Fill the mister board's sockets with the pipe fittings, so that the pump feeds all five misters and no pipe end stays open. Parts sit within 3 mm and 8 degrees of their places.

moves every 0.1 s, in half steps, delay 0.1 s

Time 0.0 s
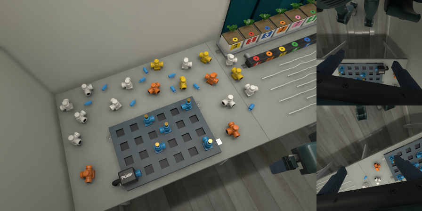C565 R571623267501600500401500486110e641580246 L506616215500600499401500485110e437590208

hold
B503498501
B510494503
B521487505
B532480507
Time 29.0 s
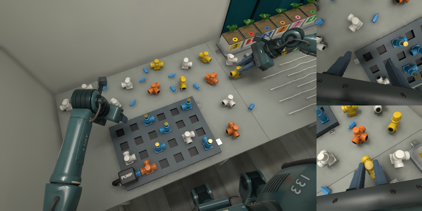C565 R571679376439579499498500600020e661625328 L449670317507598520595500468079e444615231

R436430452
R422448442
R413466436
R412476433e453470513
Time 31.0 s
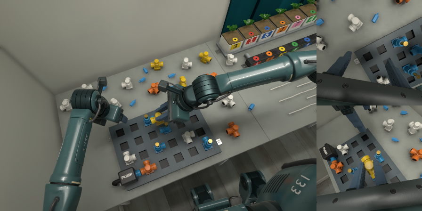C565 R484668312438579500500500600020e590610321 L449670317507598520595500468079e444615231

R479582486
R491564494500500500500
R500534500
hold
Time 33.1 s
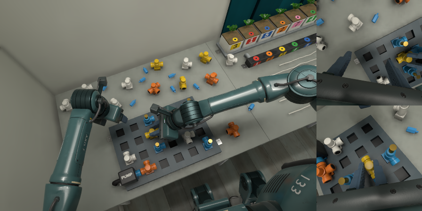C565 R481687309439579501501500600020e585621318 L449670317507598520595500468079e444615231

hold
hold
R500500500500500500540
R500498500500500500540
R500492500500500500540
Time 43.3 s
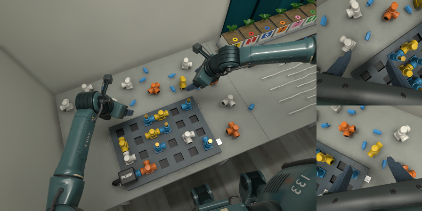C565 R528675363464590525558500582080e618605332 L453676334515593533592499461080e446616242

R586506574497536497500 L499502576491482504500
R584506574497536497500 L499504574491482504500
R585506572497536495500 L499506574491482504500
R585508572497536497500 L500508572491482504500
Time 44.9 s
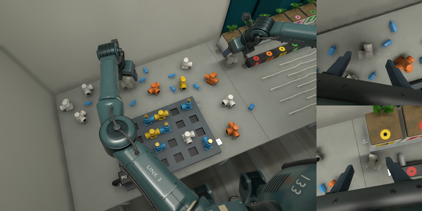C565 R569683397486593535593500538065e633611334 L452683367503598521599500486072e468620284

R505540497500500500460 L498542501500500500460
R502530499500500500462 L499530502500500500460
R500516500 L500516500500500500464
hold
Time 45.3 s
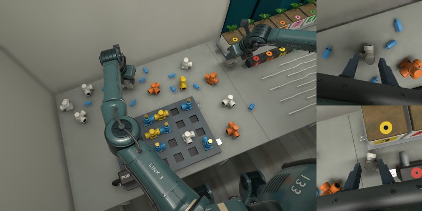C565 R570690397486593534593500538025e632613334 L452690368503598521599500486031e469624285

R500500500
hold
R500498500500500500497
hold
L500500500500500500497
hold
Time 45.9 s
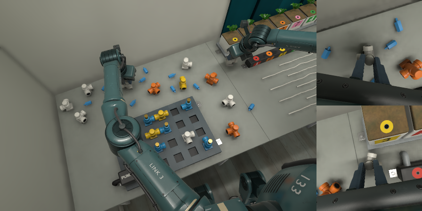C565 R570690397486593534593500538020e632613334 L452690368503598521599500486020e469624285

hold
R500472500500498500500 L501476498
R497444495500494500500 L501452496500496500500
R489432479502480501500 L502440486500484500500
R478444457500468500500 L506448470500472500500
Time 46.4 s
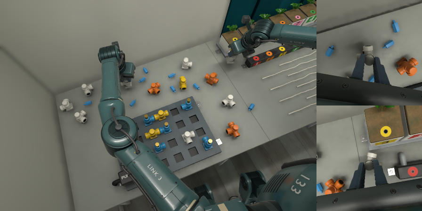C565 R569681395484593534590500543020e635609334 L452682366502598521600500490020e466619282

R470464442500462500500 L509464459500466500500e455460449
R464482431500462500500 L511480451500466500500
R464492426501462498500 L514492448500466500500
R464494426500460500500 L514494446500464500500
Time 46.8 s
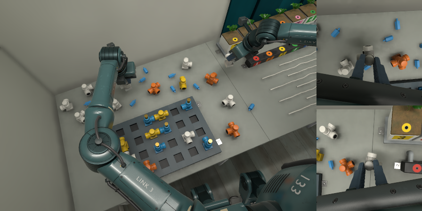C565 R562676382476593528575500566020e639605333 L454677357497598521599500515020e458612271

R464492426500460500500 L514494446500464500500
R465492429500462500500 L514492448500466500500
R462494426500462500500 L514494446500466500500
R462494426498462499500 L514494446498464499500
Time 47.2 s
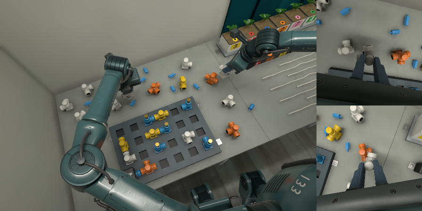C565 R554674367468593521554499584020e640604332 L457676345491598520592500539020e452610261

R464494424498462499500e490492499 L514494446498464499500
R466494425500460500500 L514494446500466500500
R465492427500462500500 L514494446500466500500
R464492426500462500500 L514494446501466498500
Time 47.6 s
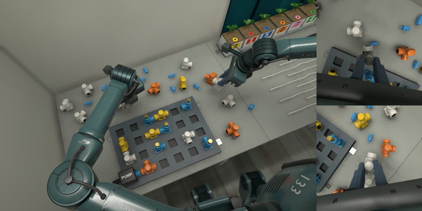C565 R546672349464593510525500597020e638603332 L461675332486598517578500563020e449609253

R464494424500462500500 L514494446500466500500
R466494425500460500500 L513494443500466500500e491494464
R466492425498460499500 L514494446500464500500
R467492427498462499500 L514494446498464499500
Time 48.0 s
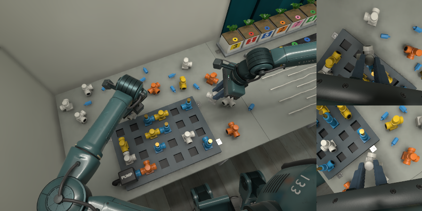C565 R539671335463593500500500600020e633603333 L464673322483598514562500579020e447608246

R466492425500462500500 L514496446498466499500
R466494425500462500500 L515498444500466500500
R466494425500462500500 L515498444500466500500
R468494425500462500500 L515500444500466500500
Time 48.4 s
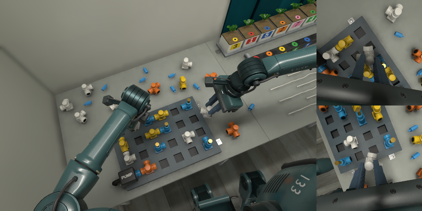C565 R531669318465593489469500595020e625604332 L467673309480598508538500593020e445610239

R468494425500462500500e454500494 L514500446500466500500
R468498425500462500500e451500491 L516504446501466498500
R467504427500462500500 L516506446501466498500
R469514430500462500500 L515512444498466499500
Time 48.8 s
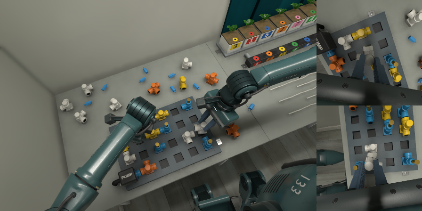C565 R526669304469593481447500585020e615605331 L470673299480598504517499599020e445612232

R471528437500462500500 L514518448500466500500
R477546444500462500500 L513530452500466500500
R486554465500472500500 L509538467498476499500
R494552484500484500500 L504540485498486499500e499502502
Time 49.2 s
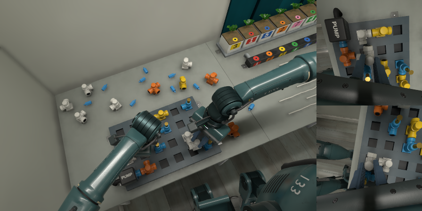C565 R521677293475593473427500569020e605612329 L473679290479598499495500600020e444615228

R499532498 L503528495e499496502
R500512500
hold
hold
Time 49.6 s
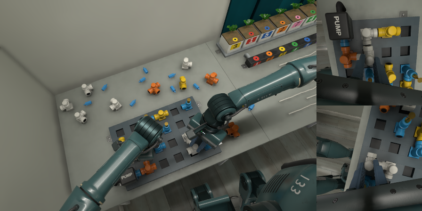C565 R521682293475593473426500567020e604615328 L473682289479598498492500600020e444614228

R500502500 L500502500
R498506499 L501506498
R497512497 L501512498
R498516499 L502514499
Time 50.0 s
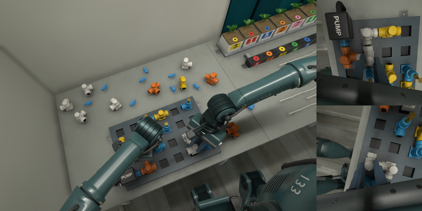C565 R520683292475593473426500567020e604615328 L473684289479598498492500600020e444614228

R500516500 L502516501
R500518500 L500518500
R500520500 L498520499
R502522501 L500520500500502500500
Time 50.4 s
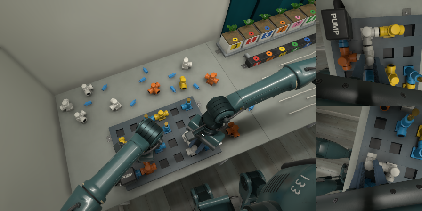C565 R520685292475593472426500567020e603617328 L474687288479598498492500600020e444615229

R503522505 L499514502
R503520505501502496506 L499506502
R503518505501502496500
hold
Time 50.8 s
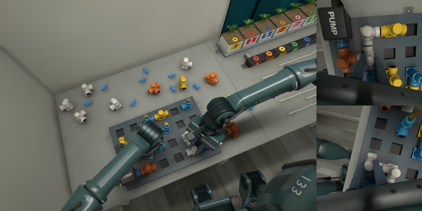C565 R520686292474592472426499567020e604617328 L474688288479598498493500600020e444615230

hold
hold
R501506504
R499494502
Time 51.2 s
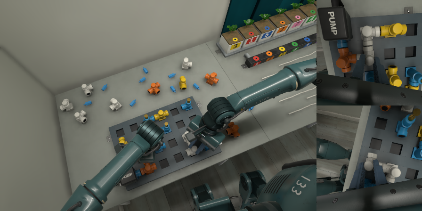C565 R520686292474593472426499567020e604617328 L474689288479598498493500600020e444615230

R498490501496500501500
R498490501492500506500
R501490504492500508500
R499488502494500507500
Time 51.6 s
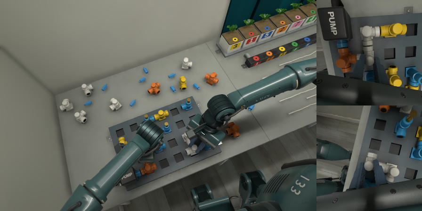C565 R520684292472591469426500567020e606618329 L474688288479598498493500600020e444615230

R499492502
R500498500498500501500
hold
hold
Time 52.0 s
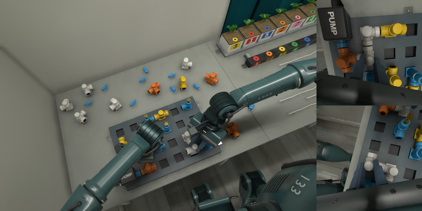C565 R520683293470590467426500567020e607619330 L474688288479598498493500600020e444615230

hold
R501502498506498493500
R501506496511496488500
R499510498509496490500
R500512500
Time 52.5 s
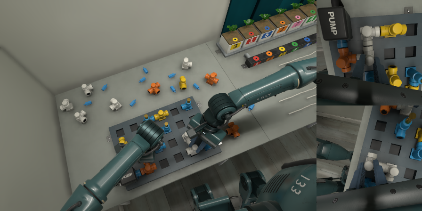C565 R520684292476593471425501566020e603617328 L474689288479598498493500600020e444615230

R500514500
R500516500
R499520502
R499520502
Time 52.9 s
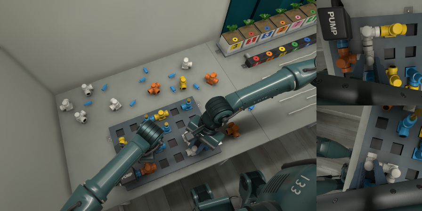C565 R520687292476593471425501566020e603619328 L474689288479598498493500600020e444615230

R499514502
hold
hold
R500502500502500499540 L500502500500500500540
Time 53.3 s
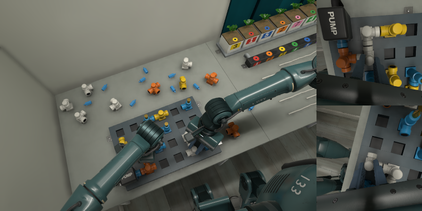C565 R520689292476593471425501566020e603619328 L474689288479598498493500600020e444615230

R500500500502500499540 L500500500500500500540
R498492499500500500540 L500492500500500500540
R500482500500500500540 L499482502501500498540
R503462505500502500537 L495466503501500498538
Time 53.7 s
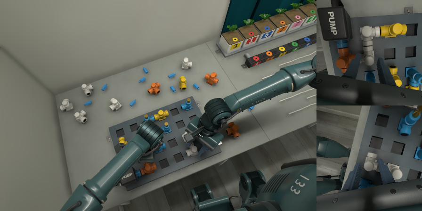C565 R520687292477593472425501566052e603618328 L474687289479598498493500600051e444615229

R505446514499506502500 L486452507500502500500
R514440543497518503500 L461450521500508500500
R522446572497530503500 L434456539500516500500
R527462594497536503500 L417472549500520500500
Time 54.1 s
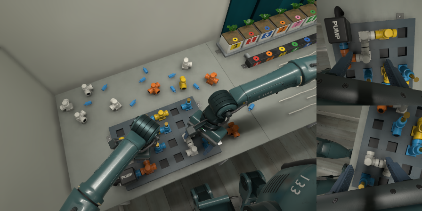C565 R522677298473592473431501572080e610613331 L468679292479598500497500600080e444614226

R529480601497536505500e564486515 L413486549500522500500
R531494603497538505500 L411496549500522500500
R533502604497538505500 L410500551499522502500
R533508604497538505500 L410506553499522502500
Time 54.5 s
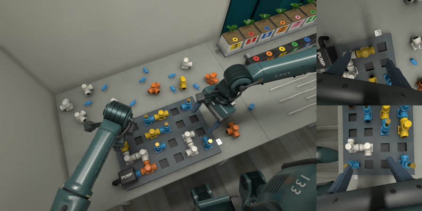C565 R528673319463591480453500588080e624611333 L449676302480598503513500599080e444613229

R532512606498538506500 L410508553500524500500
R532512606500538506500 L410508553500524500500
R532512606500538506500 L412508551502522501500e506488549
R532512606498538506500 L412510551502522501500e508488556
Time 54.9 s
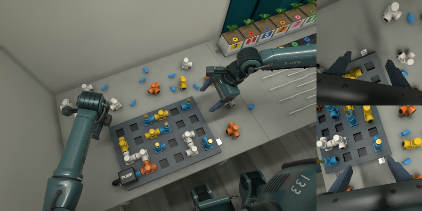C565 R535675341455589490478500598080e633614334 L430677313481598505529500596080e445612237

R532514606498538506500 L412510553501522502500e511498561
R532512606500538506500 L414512552499522502500
R532514599502534507500 L419514549500520500500
R527516579501524504500 L437516537502514501500
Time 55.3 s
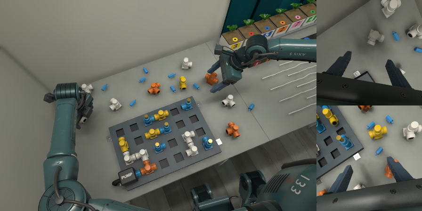C565 R543679365450586504508500600080e638617334 L410679325482598509545500590080e448613252

R519518553501514502500 L458518524502508501500
R508510525 L480512513
R504504509
hold
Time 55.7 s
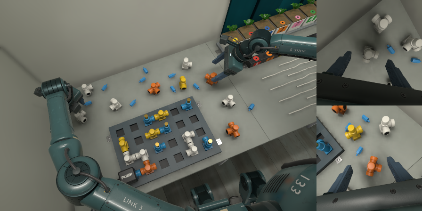C565 R545681372449586508514500599080e638619334 L404682328482598510548500588080e450615258

hold
hold
hold
R498524499500500500460 L496522499500500500460
R499544498500500500460 L492542500500500500460
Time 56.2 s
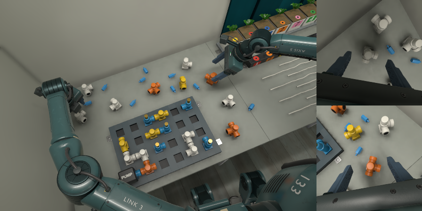C565 R545682372449586508514499599079e638620334 L404683328482598510548500588077e450616259

R501548498498500499460 L492544500500500500460
R500532500500500500460 L498530501500500500460
R500514500500500500460 L500514500500500500460
R500506500500500500466 L500504500500500500468
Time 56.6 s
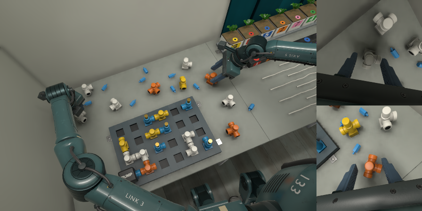C565 R545690372449586507514500599047e637624334 L403690328482598510548500588045e451619260

hold
R500500500 L500500500
hold
hold
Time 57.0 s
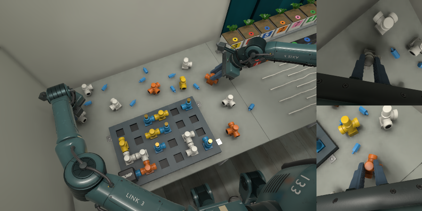C565 R545690372449586507514500599020e637624334 L403690328482598510548500588020e451619261

hold
R500498500500500500497 L500500500500500500497
hold
R500500500
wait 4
R499470498500498500500 L500486500
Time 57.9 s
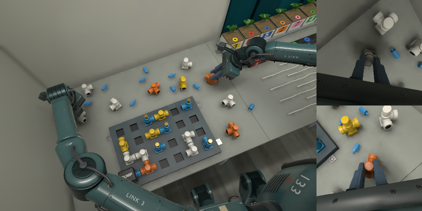C565 R545690372449586507514500599020e637624334 L403690328482598510548500588020e451619261

R496438491500494500500e506462502 L502470499
R487416470502484501500 L507450498500506500500
R474420441500474500500 L514440493500512500500
R460442415500468500500 L530442489500518500500
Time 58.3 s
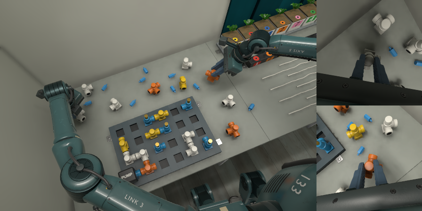C565 R543677368448586504507499600020e638616334 L404683328482598510550500587020e450615257

R452468400500466500500 L544452483499522502500
R448484391500466500500 L558466478500524500500
R448486391500466500500 L562480475500524500500
R448486389500466500500 L567488474500526500500
